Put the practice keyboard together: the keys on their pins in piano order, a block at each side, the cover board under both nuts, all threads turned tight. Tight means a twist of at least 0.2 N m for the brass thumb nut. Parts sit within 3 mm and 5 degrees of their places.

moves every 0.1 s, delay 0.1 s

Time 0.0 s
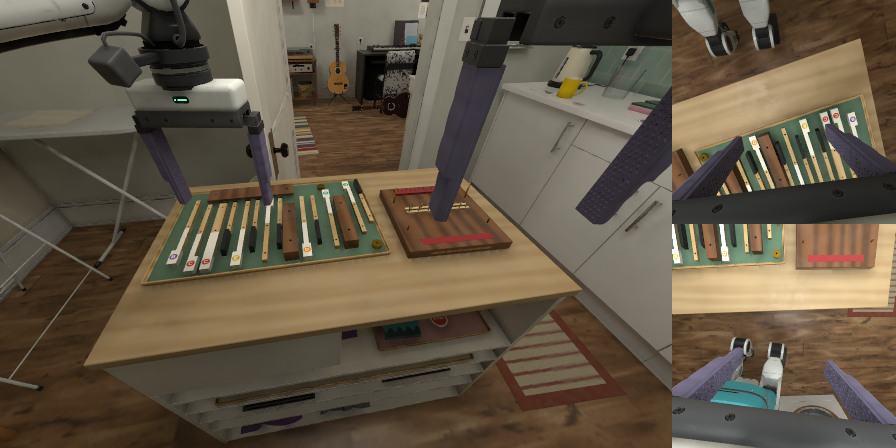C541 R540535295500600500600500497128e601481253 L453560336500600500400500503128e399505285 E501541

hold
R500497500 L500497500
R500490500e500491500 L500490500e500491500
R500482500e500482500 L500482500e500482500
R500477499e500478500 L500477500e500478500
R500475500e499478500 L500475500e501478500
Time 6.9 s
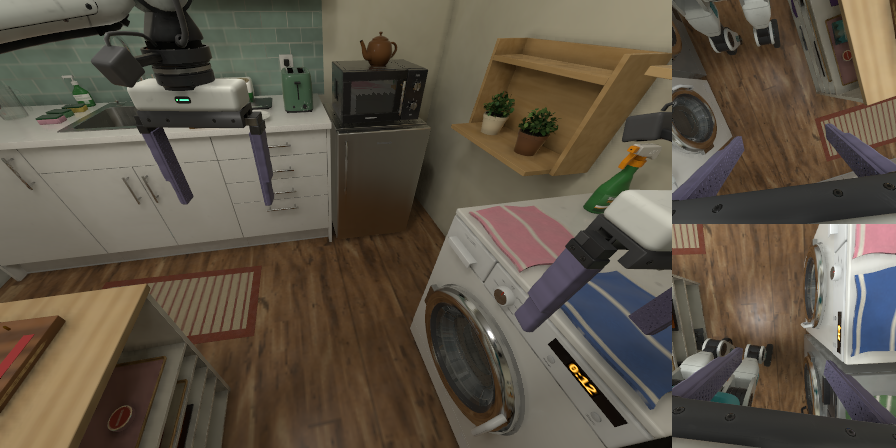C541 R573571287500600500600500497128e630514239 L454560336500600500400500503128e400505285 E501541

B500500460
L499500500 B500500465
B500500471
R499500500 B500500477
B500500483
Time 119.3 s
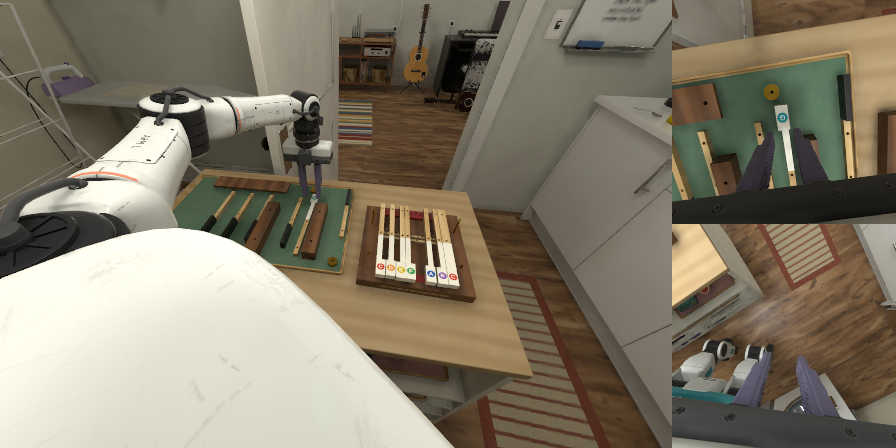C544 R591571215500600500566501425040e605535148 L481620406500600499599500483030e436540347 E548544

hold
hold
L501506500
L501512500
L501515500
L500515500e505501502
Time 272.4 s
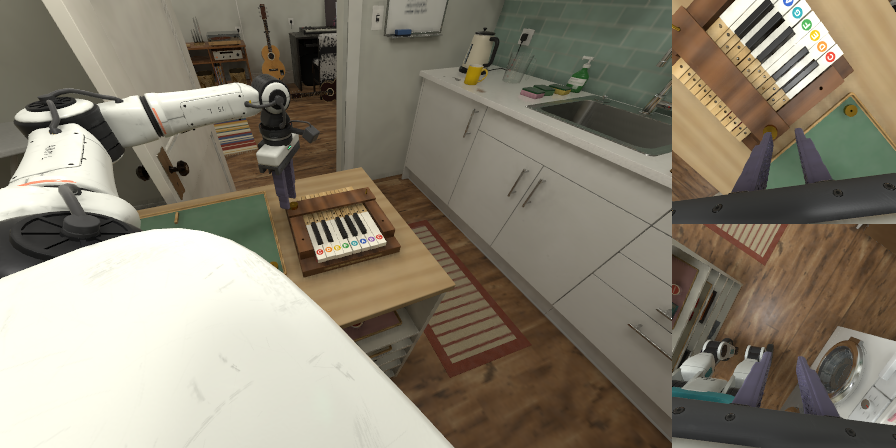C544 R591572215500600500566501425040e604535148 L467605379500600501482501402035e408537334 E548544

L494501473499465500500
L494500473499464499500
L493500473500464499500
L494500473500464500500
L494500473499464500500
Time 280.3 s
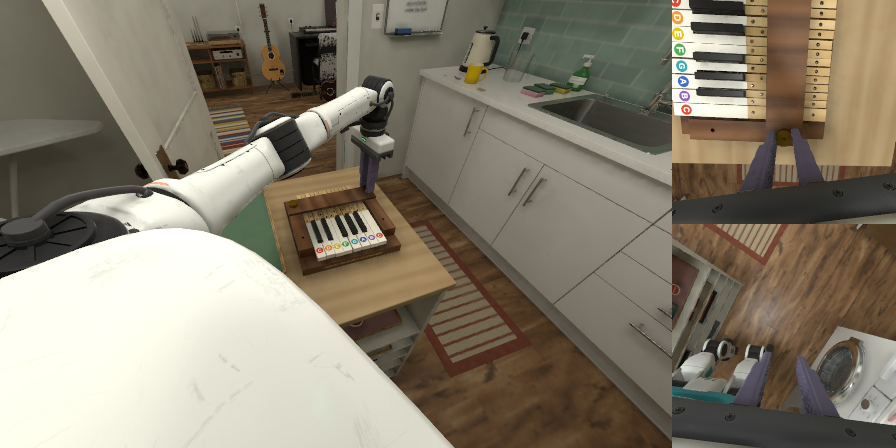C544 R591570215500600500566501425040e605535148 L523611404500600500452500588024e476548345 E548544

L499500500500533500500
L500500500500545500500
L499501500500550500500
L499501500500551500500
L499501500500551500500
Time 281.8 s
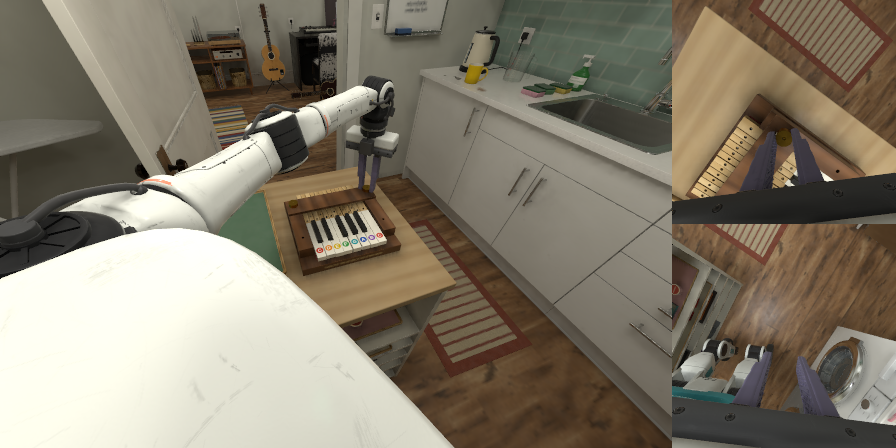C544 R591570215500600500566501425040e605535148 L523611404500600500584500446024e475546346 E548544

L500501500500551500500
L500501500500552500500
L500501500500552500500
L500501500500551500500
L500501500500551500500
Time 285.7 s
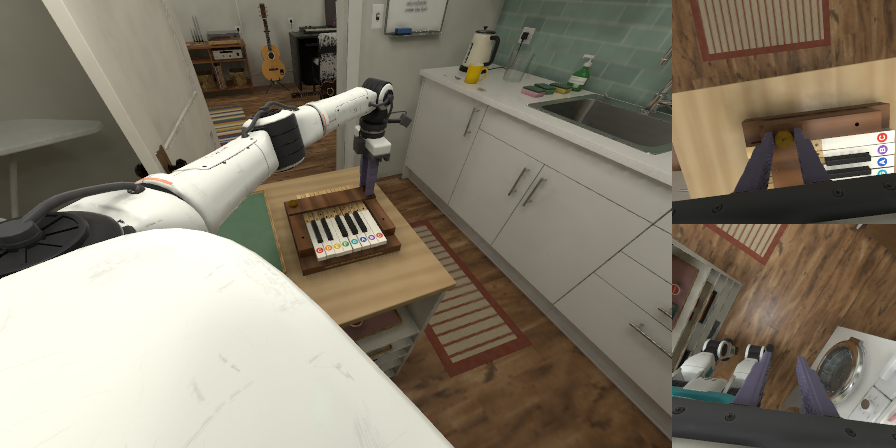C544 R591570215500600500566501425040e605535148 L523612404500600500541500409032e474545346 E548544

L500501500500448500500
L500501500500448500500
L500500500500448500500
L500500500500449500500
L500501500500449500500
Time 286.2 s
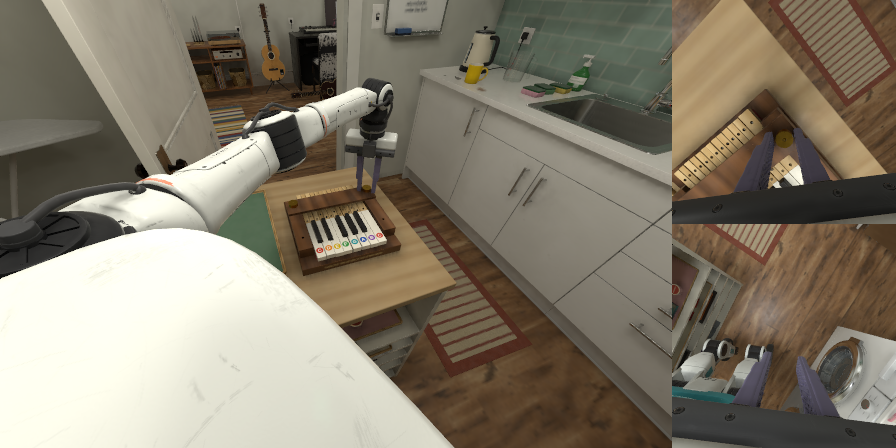C544 R591570215500600500566501425040e605535148 L523613404500600500600500495032e475546346 E548544

L500501500500448500500
L500500500500448500500
L500500500500448500500
L500501500500448500500
L500501500499448500500
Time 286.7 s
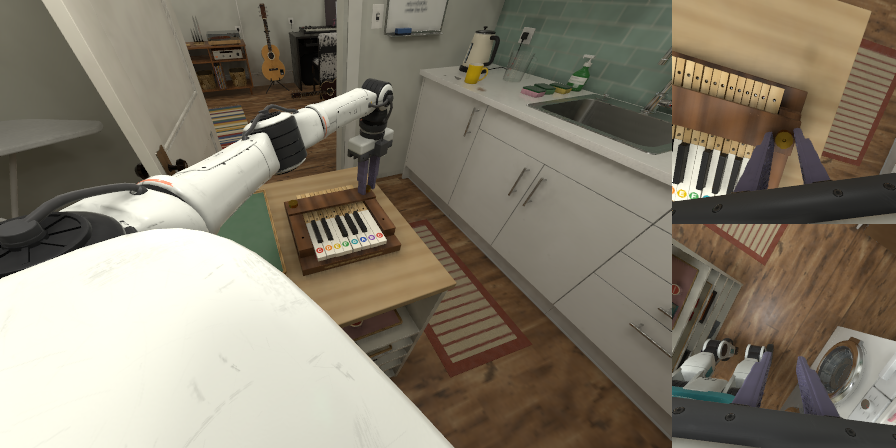C544 R591570215500600500566501425040e605535148 L523613404500600500566500575032e474546346 E548544

L500500500499448500500
L501500500500449500500
L500501499500449500500
L500500500500452500500
L500500500500470500500
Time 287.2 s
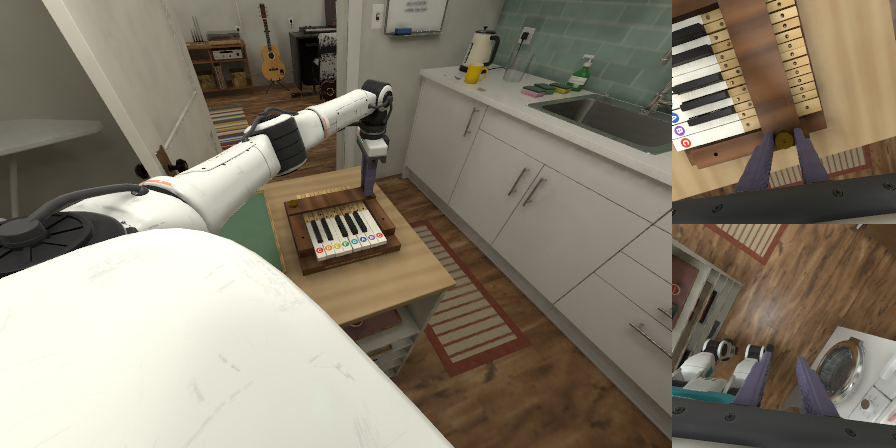C544 R591570215500600500566501425040e605535148 L523613404501600500467500594032e475547346 E548544

hold
hold
L500500500500500500500
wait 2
L500500500500502500468
L500500500500505500500
L500500500500514500500
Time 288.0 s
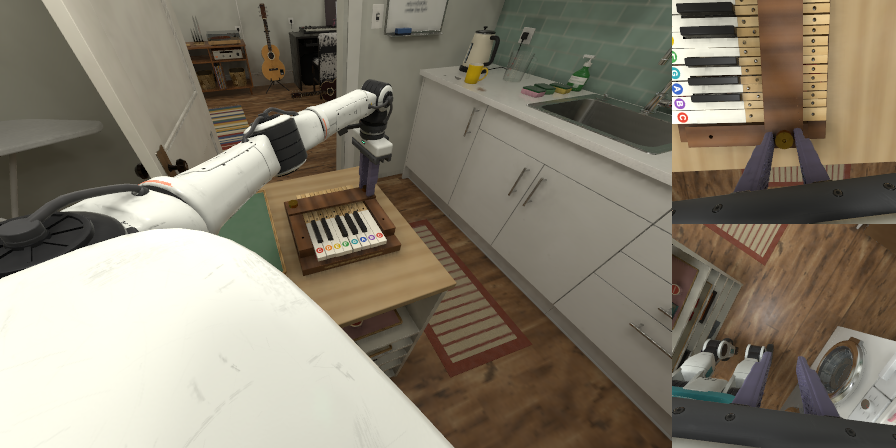C544 R591570215500600500566501425040e605535148 L523613404501600500459500591032e474547346 E548544

L500500500500525500500
L500500500500539500500
L500500500500549500500
L500500500500553500500
L500500500500554500500
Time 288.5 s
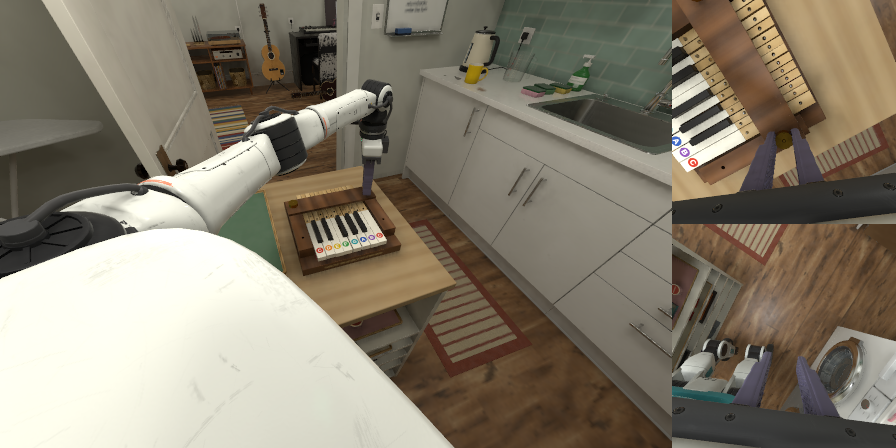C544 R591570215500600500566501425040e605535148 L523613404501600500516500599024e475547346 E548544

L500500500500554500500
L500500500500554500500
L500500500501554500500
L500500500501554500500
L500500500500554500500
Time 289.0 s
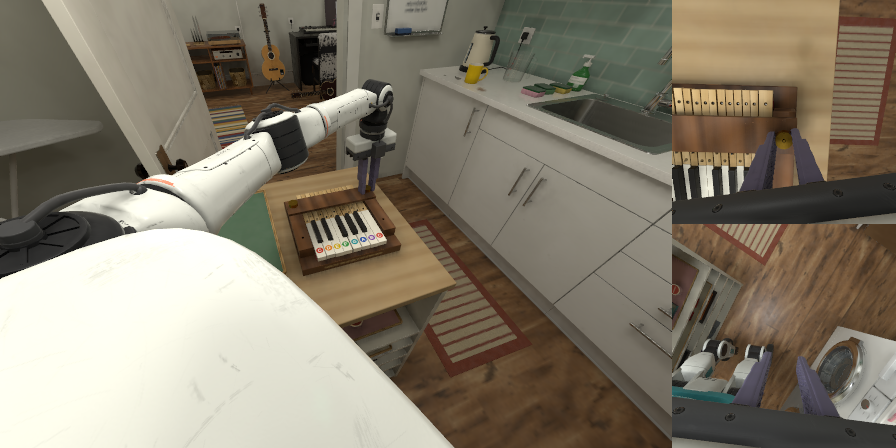C544 R591570215500600500566501425040e605535148 L523613404500600500593500537024e475546346 E548544

L500500500500554500500
L500500500500554500500
L500500499500553500500
L500500500500553500500
L500500500500554500500
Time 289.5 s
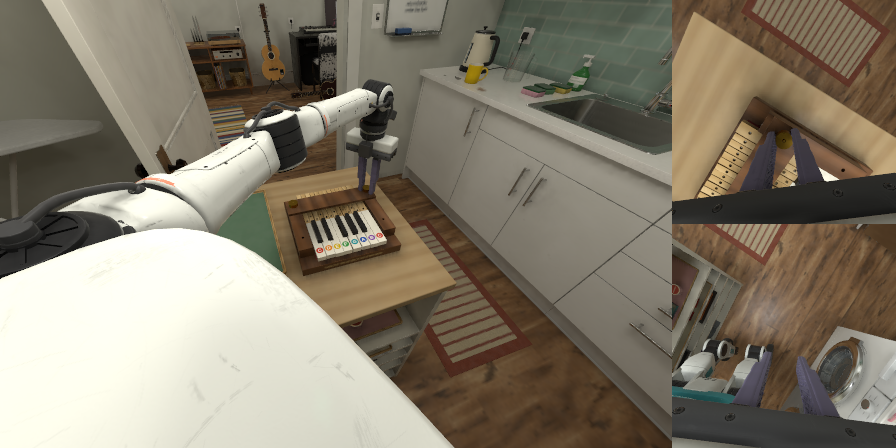C544 R591570215500600500566501425040e605535148 L523613404500600500580500439024e475545346 E548544

L500500500500554500500
L500500500500554500500
L499500500500554500500
L499500500500554500500
L499500500500554500500
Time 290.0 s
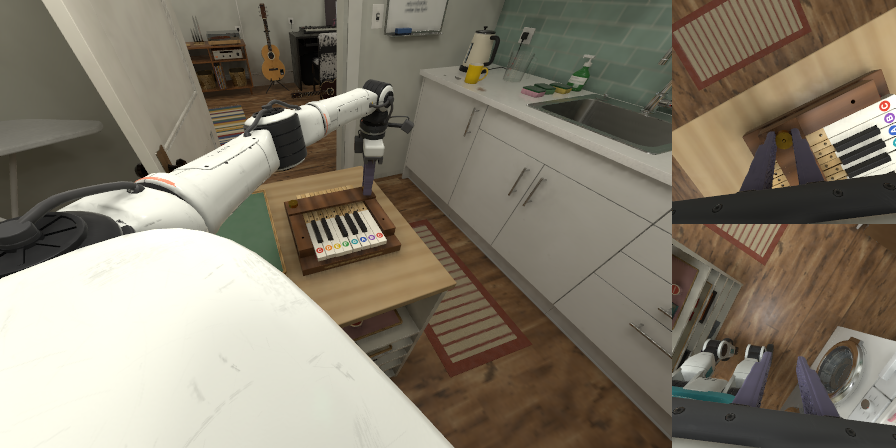C544 R591570215500600500566501425040e605535148 L523613404500600500478500402024e475545346 E548544

L500500500500554500500
L500500500500554500500
L500500500500554500500
L500500500500554500500
L500500500500554500500
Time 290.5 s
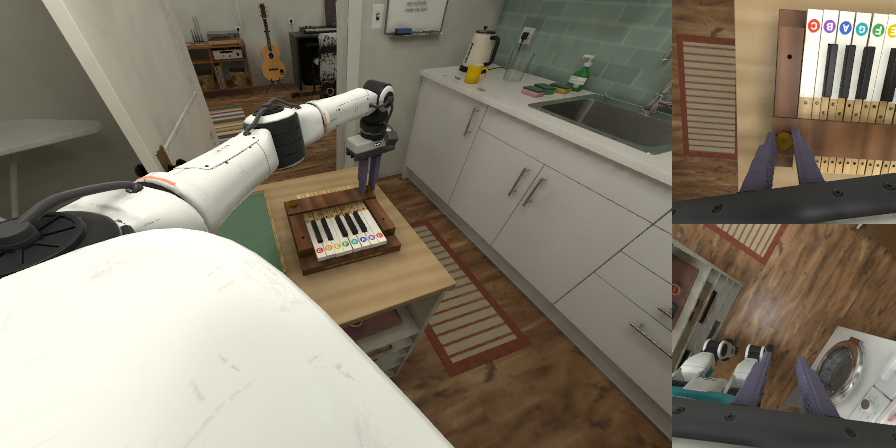C544 R591570215500600500566501425040e605535148 L523613404500600500409500459024e475544346 E548544

L500500500500554500500
L500500500500550500500
L500500500500531500500
hold
hold
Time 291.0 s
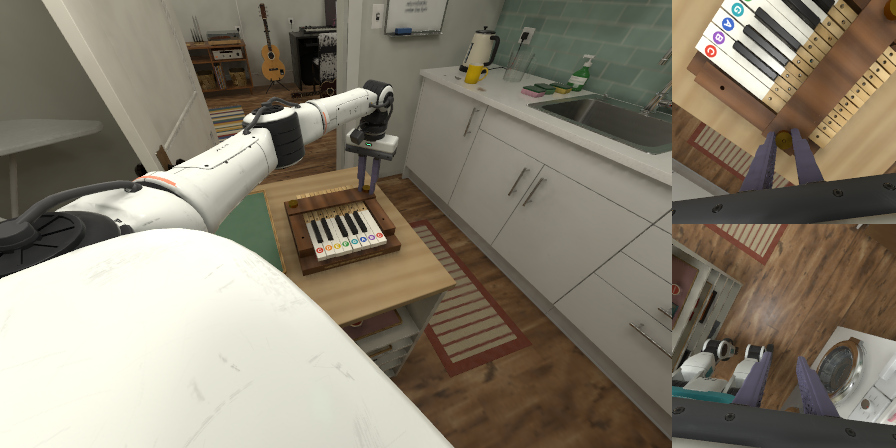C544 R591570215500600500566501425040e605535148 L523613404500600500410500544024e474544346 E548544

hold
L500500500500499500510
L500500500500497500508
L500500500500493500500
L500500500500487500500
L500500500500476500500
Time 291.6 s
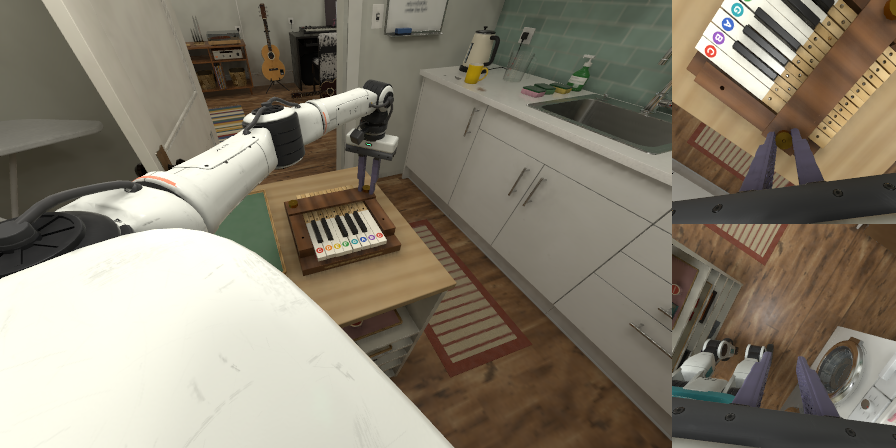C544 R591570215500600500566501425040e605535148 L523613404500600500409500541024e474544346 E548544

L500500500500465500500
L500500500500456500500
L500500500500451500500e501505499
L500500500500449499500
L500501499500448500500
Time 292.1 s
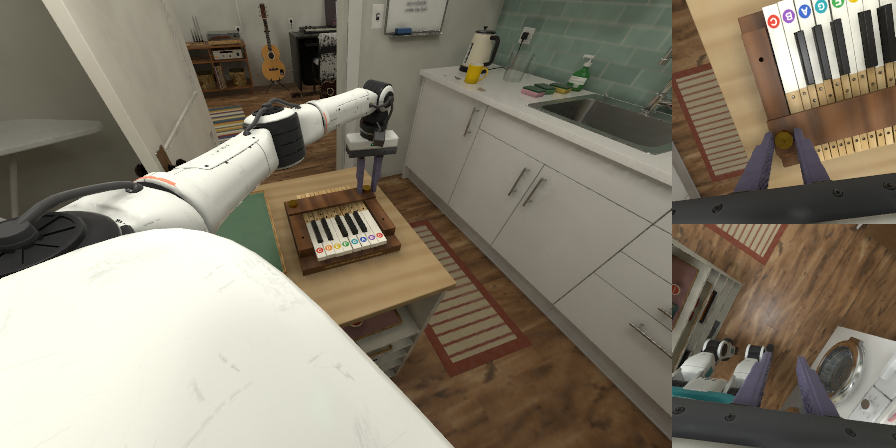C544 R591570215500600500566501425040e605535148 L523613404500600500404500473032e475545346 E548544

L500500500500448500500
L500499500500448500500
L499500500500448500500
L500500500500448500500
L500500500500448500500
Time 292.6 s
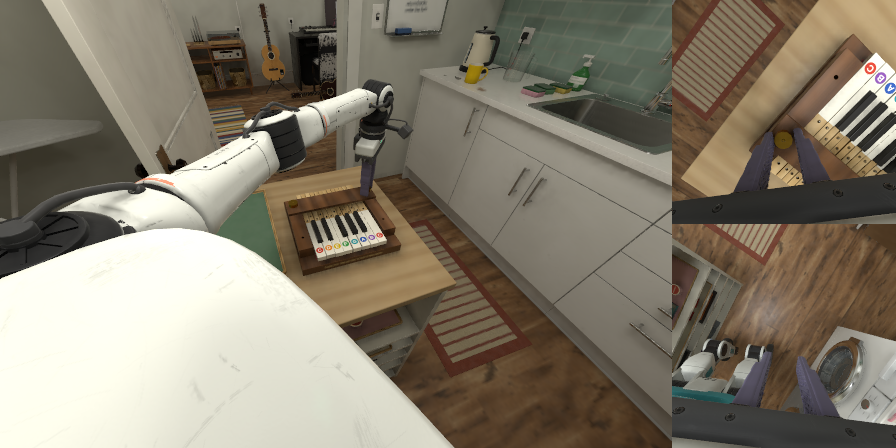C544 R591570215500600500566501425040e605535148 L523613404500600500480500402032e475546346 E548544

L501500500500449500500
L500500500500449500500
L500500500500448500500
L500500500500448500500
L500500500500448500500
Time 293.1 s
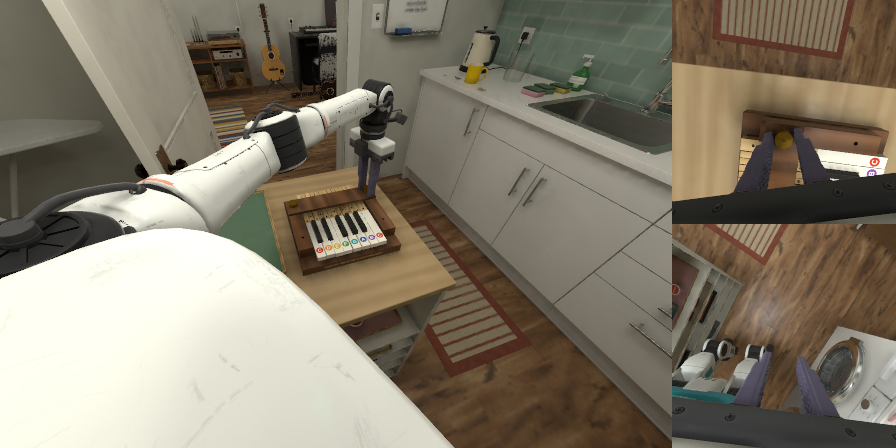C544 R591570215500600500566501425040e605535148 L523613404500600500564500423032e475546346 E548544

L500500500500448500500
L500500500500448500500
L500500500500449500500
L500500500500449500500
L500500500500448500500
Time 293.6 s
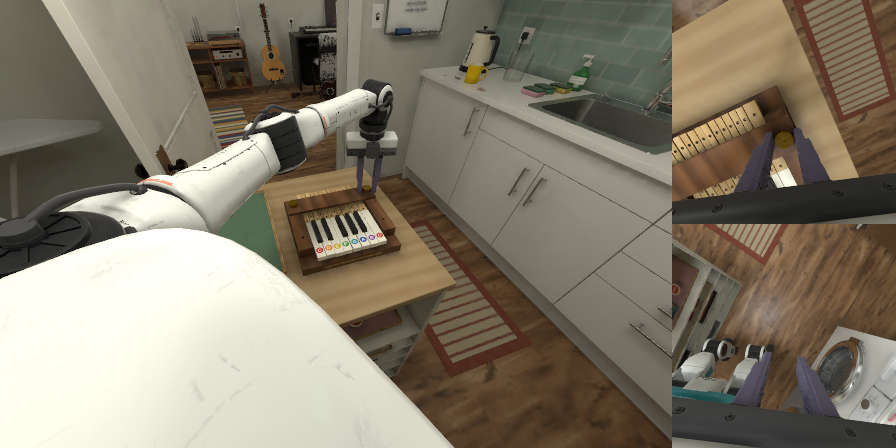C544 R591570215500600500566501425040e605535148 L523613404501600500598499521032e474547346 E548544

L500500500500448501500
L499500500500448501500
L500499500500448500500
L500500500500448500500
L500500500500448500500
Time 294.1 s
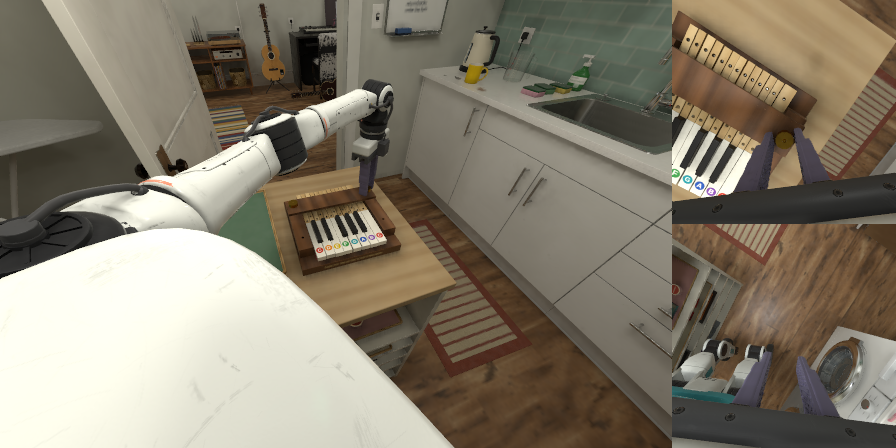C544 R591570215500600500566501425040e605535148 L523613404500600500535500594032e475547346 E548544

L501500500500449500500
L500500500500452500500
L500500500500470500500
L500500500500490500500
hold
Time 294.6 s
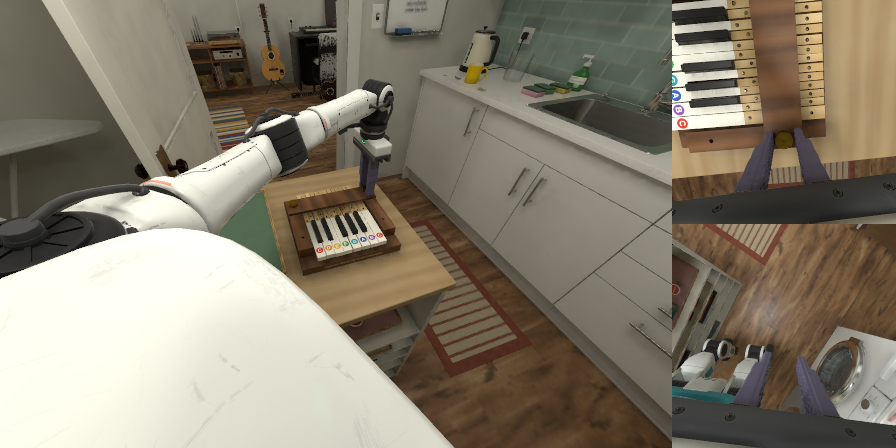C544 R591570215500600500566501425040e605535148 L523613404500600500462500592032e475547346 E548544

hold
L500500500500502500468
L500500500500505500500
L500500500500515500500
L500500500500526500500
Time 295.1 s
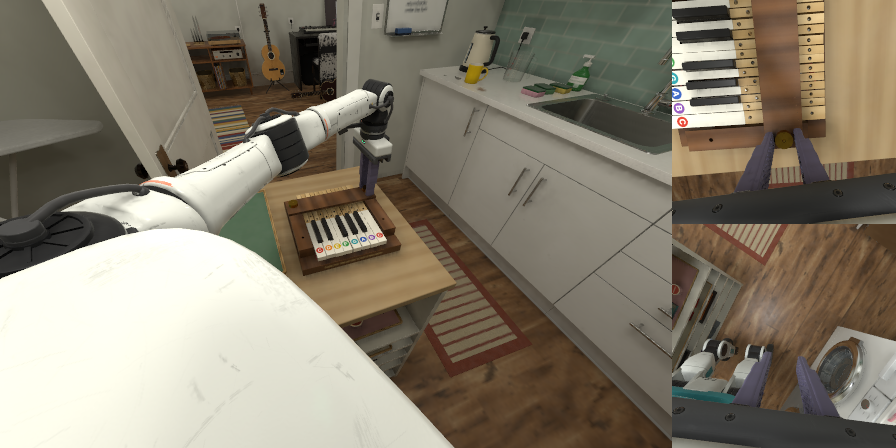C544 R591570215500600500566501425040e605535148 L523613404500600500464500593025e475547346 E548544

L500500500500538500500
L500500500500548500500
L500500500500553500500
L500500500500554500500
L500500500500553500500
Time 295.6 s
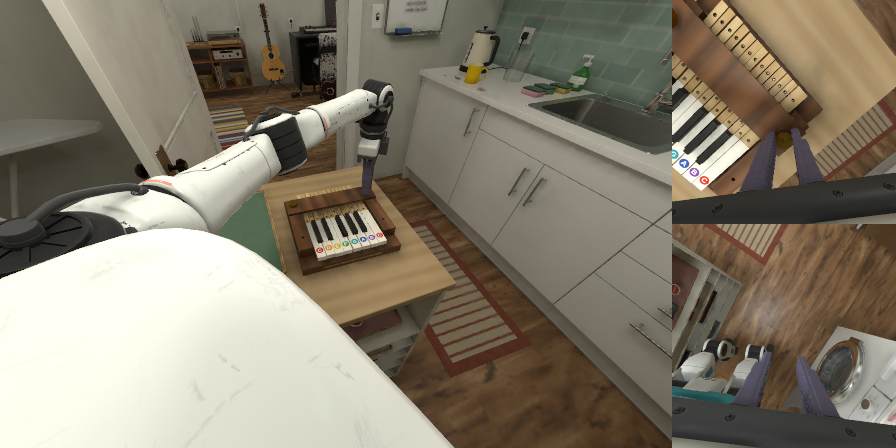C544 R591570215500600500566501425040e605535148 L523613404500600500548500588024e475546346 E548544

L500500500500553500500
L500500499500554500500
L500500499500554500500
L500500499500554500500
L500500499500554500500
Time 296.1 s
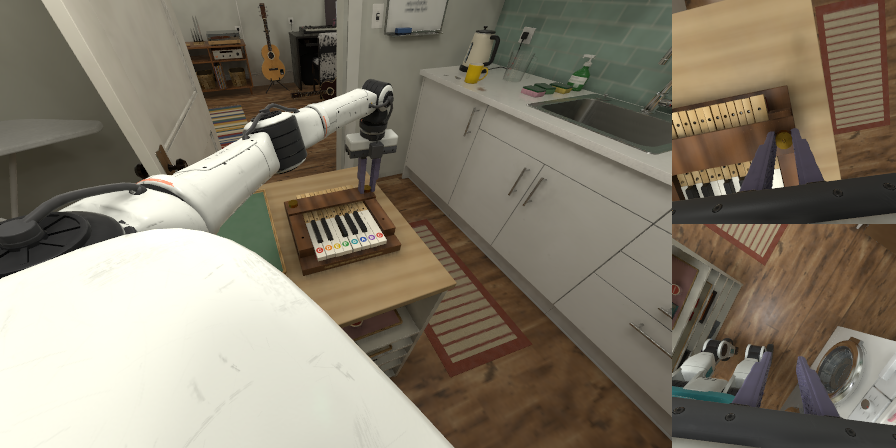C544 R591570215500600500566501425040e605535148 L523613404500600500599500515024e474546346 E548544

L500500499500553500500
L500500499500553500500
L500500499500554500500
L499500499500554500500
L499500499500553500500
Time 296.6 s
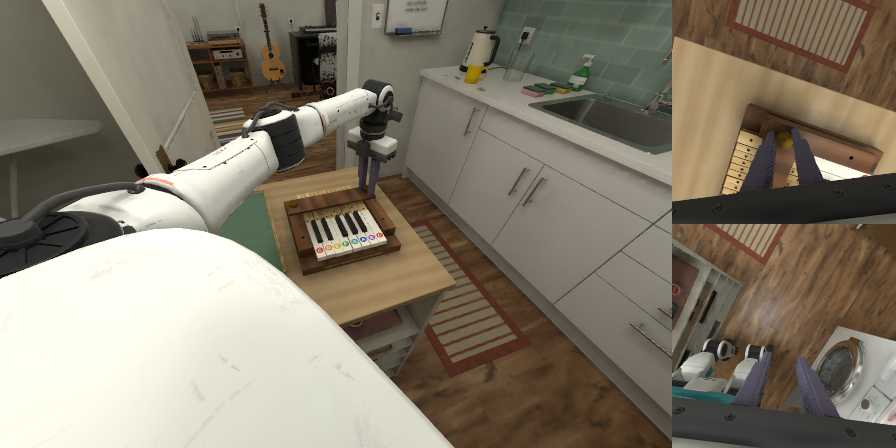C544 R591570215500600500566501425040e605535148 L523613404500600500564500423024e474545346 E548544

L499500500500553500500
L499500500500554500500
L499500500500554500500
L499500500500553501500
L499500500500553500500
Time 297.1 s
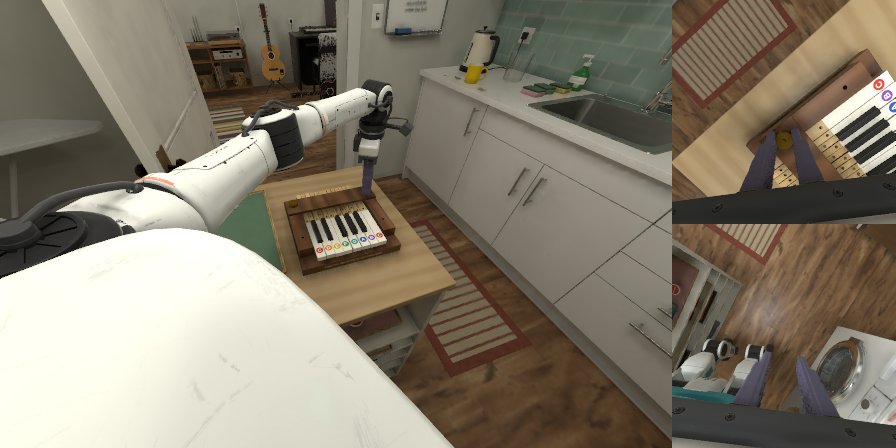C544 R591570215500600500566501425040e605535148 L523613404501600500458500409024e474545346 E548544

L499500500500554500500
L499500500500554500500
L500500500501553500500
L500500500501553500500
L500500500500554500500
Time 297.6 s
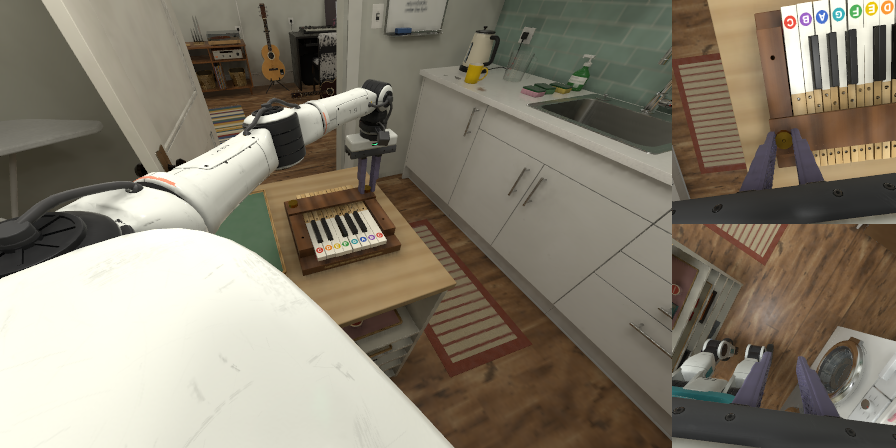C544 R591570215500600500566501425040e605535148 L523613404500600500402500478024e474544346 E548544

L500500500500550500500
L500500500500531500500
hold
hold
L500500500500500500500
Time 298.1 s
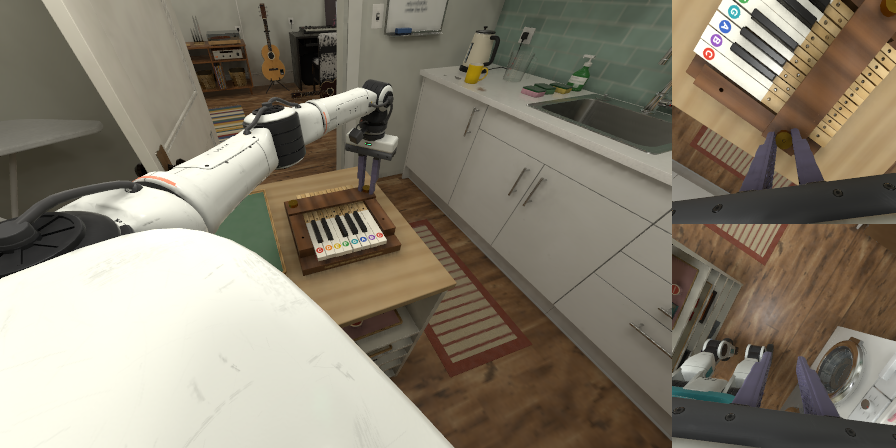C544 R591570215500600500566501425040e605535148 L523613404500600500411500545024e475544346 E548544

L500500500500500500510
L500500500500499500508
L500500500500497500500
L500500500500493500500
L500500500500487500500
L500500500500476500500
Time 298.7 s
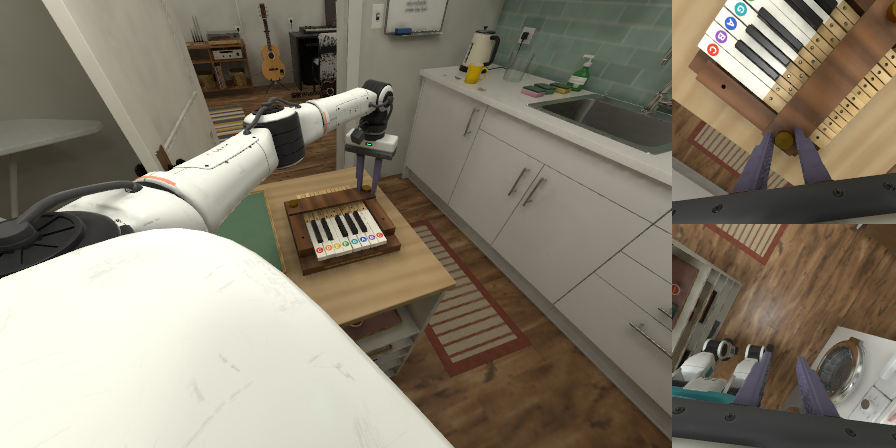C544 R591570215500600500566501425040e605535148 L523613404500600500407500538032e475544346 E548544

L500500500500465500500
L500500500500457500500
L500500500500451500500
L500500500500448500500
L500500500500448500500
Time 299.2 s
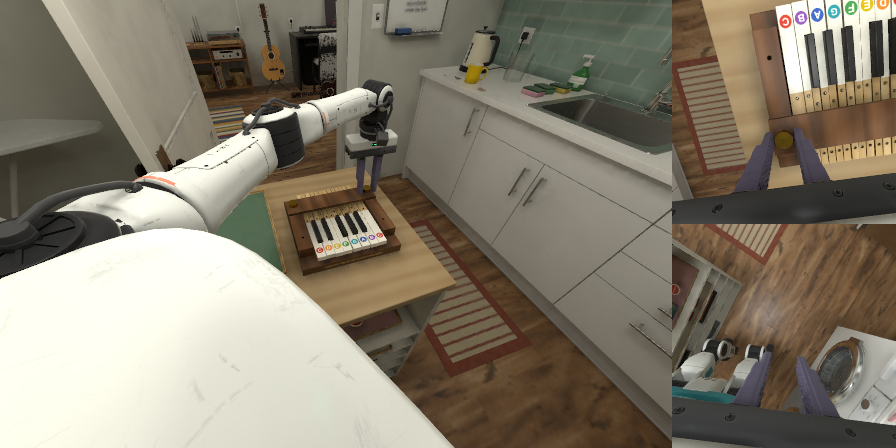C544 R591570215500600500566501425040e605535148 L523613404500600500407500463032e474544346 E548544

L500500500500449500500
L500500500500449500500e500505499
L500500500500448500500
L500501500500448500500
L500500500500448500500
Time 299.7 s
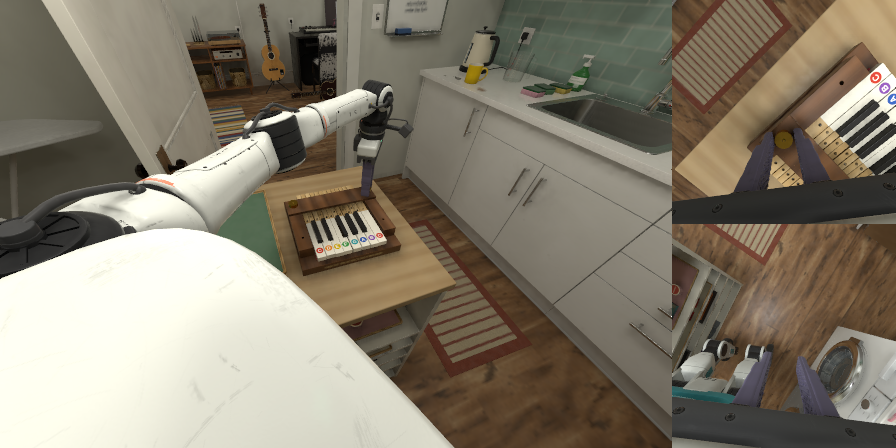C544 R591570215500600500566501425040e605535148 L523614404500600500490500400032e475546346 E548544

L500500500500448500500
L500500500500448500500
L500500500500448500500
L500500500500449500500
L500500500500449500500
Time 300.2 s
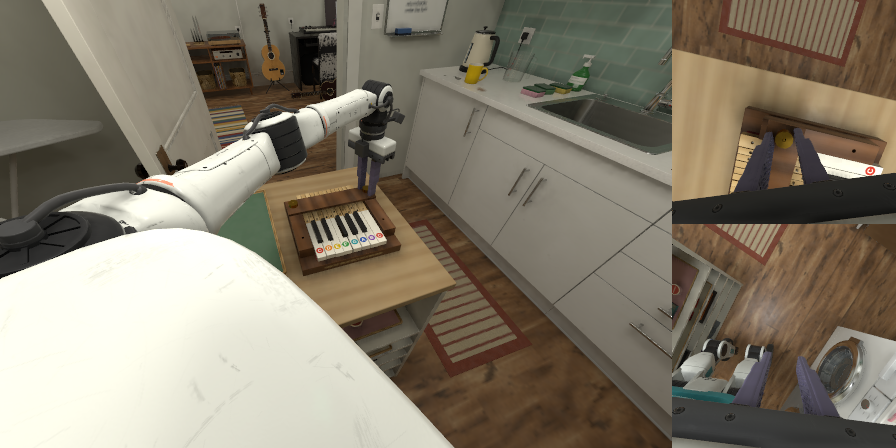C544 R591570215500600500566501425040e605535148 L523613404500600500572500430032e475546346 E548544

L500500500500448500500
L500500500500448500500
L500500500500448500500
L500500500500448500500
L500500500500448500500
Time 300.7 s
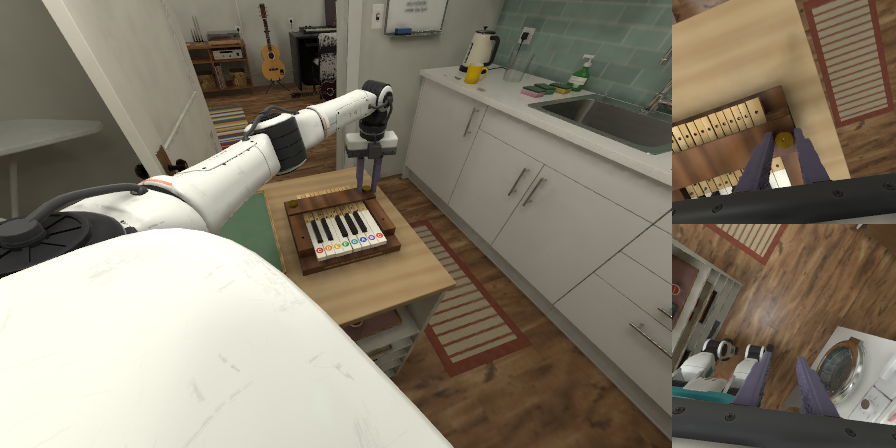C544 R591570215500600500566501425040e605535148 L523614404500600500598500522032e475547346 E548544

L500500500500448500500
L500500500499448500500
L500500500499449500500
L500500500500449500500
L500500499500448501500
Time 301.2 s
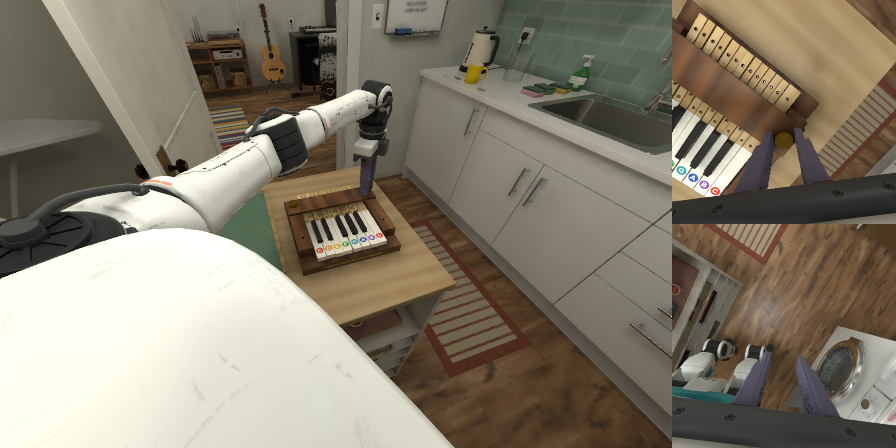C544 R591570215500600500566501425040e605535148 L523614404501600500535500594032e475547346 E548544

L500500500500448500500
L501500500500452500500
L500500500500470500500
L500500500500490500500
hold
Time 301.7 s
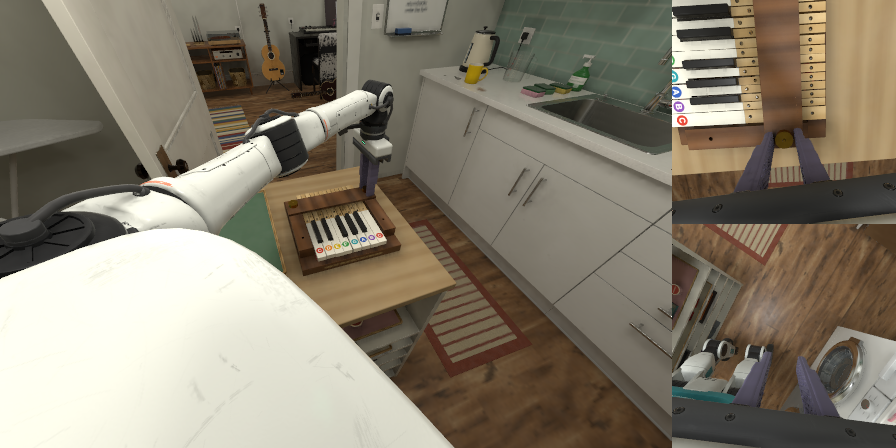C544 R591570215500600500566501425040e605535148 L523613404500600500460500592032e475548346 E548544

hold
L500500500500502500468
L500500500500505500500
L500500500500514500500
L500500500500526500500
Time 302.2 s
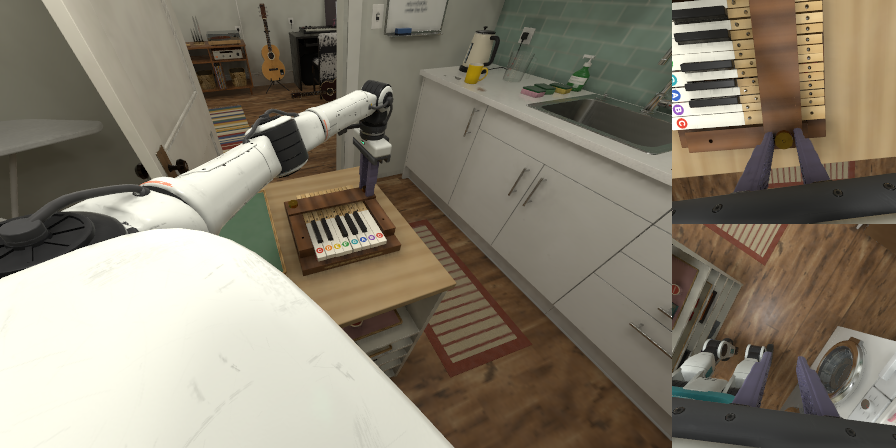C544 R591570215500600500566501425040e605535148 L523614404500600500470500596032e475548346 E548544

L500500500500539500500
L500500500500548500500
L500500500500552500500
L500500500500554500500
L500500500500554500500
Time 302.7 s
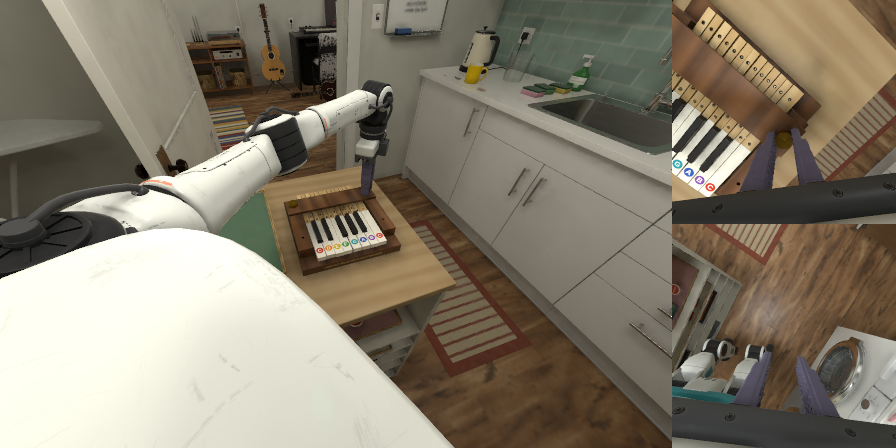C544 R591570215500600500566501425040e605535148 L523614404500600500547500588024e475547346 E548544

L500500499500553500500
L500500499500553500500
L500500499500554500500
L500500499500554500500
L500500499500554500500
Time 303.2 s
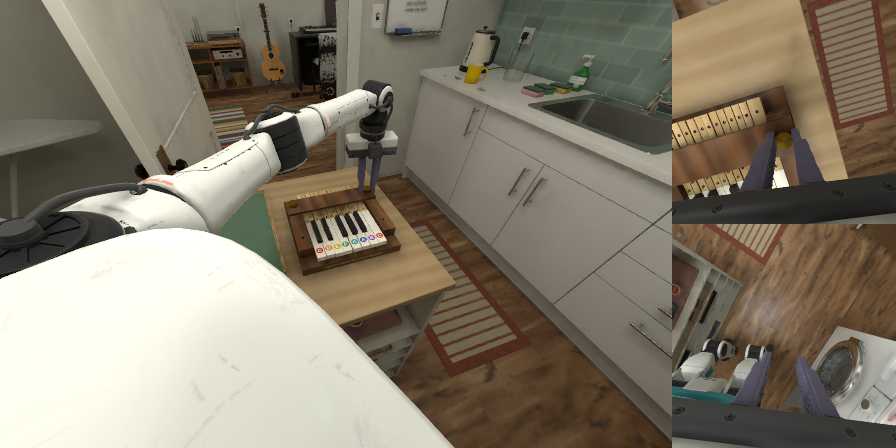C544 R591570215500600500566501425040e605535148 L523614404500600500600500505024e475546346 E548544

L500500499500554500500
L500500499500554500500
L499500499500553500500
L499500499500553500500
L499500499500554500500
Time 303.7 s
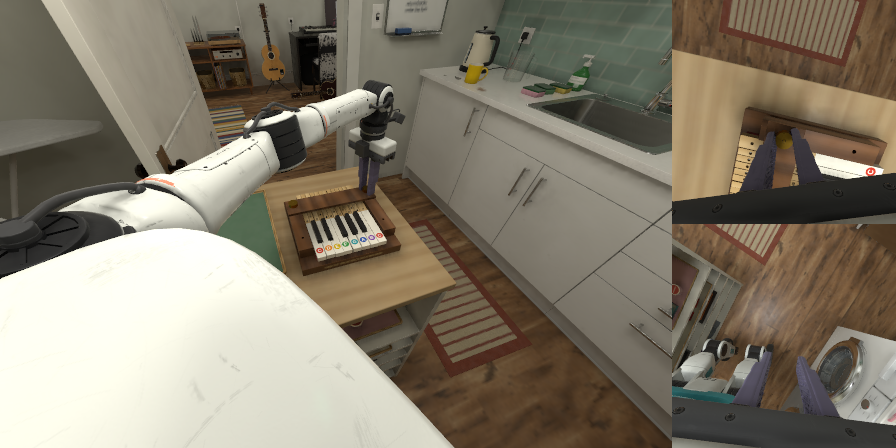C544 R591570215500600500566501425040e605535148 L523614404500600500556500417024e475546346 E548544

L499500499500554500500
L499500500500553500500
L499500500500553500500
L499500500500554500500
L499500500500554500500
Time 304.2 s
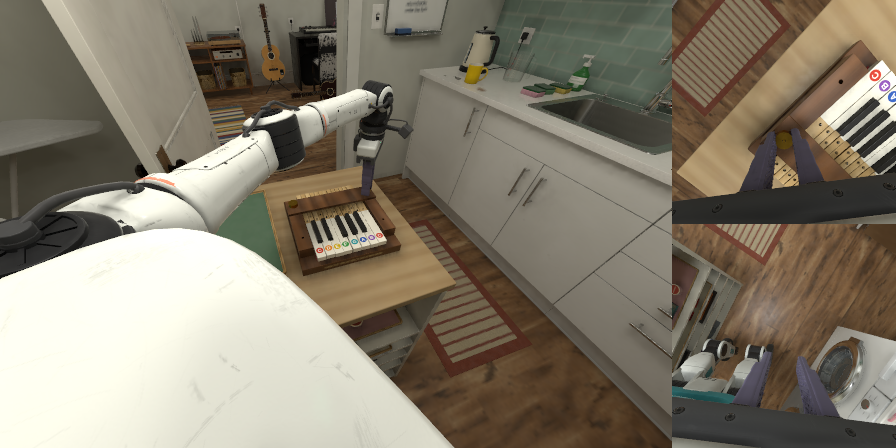C544 R591570215500600500566501425040e605535148 L523614404500600500449500414024e474545346 E548544

L499500500500553500500
L499501500500553500500
L499501500500554500500
L500501500500554500500
L500501500500554500500
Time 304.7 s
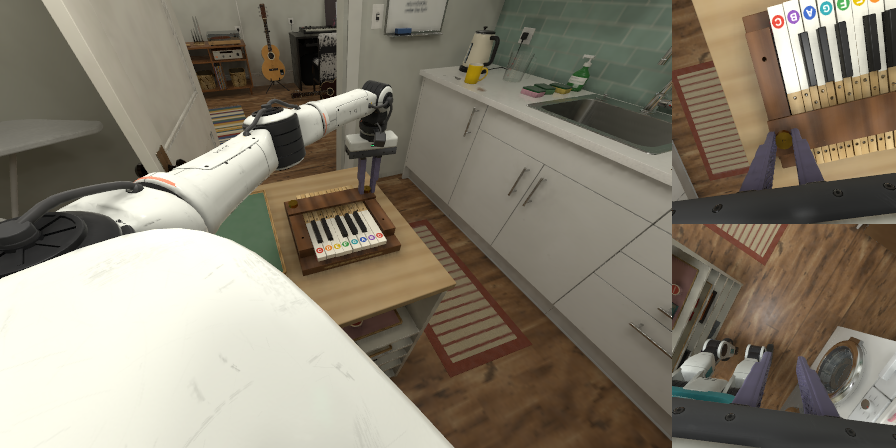C544 R591570215500600500566501425040e605535148 L523614404500600500400500499024e475544346 E548544

L500501500500550500500
L500501500500531500500
hold
hold
hold
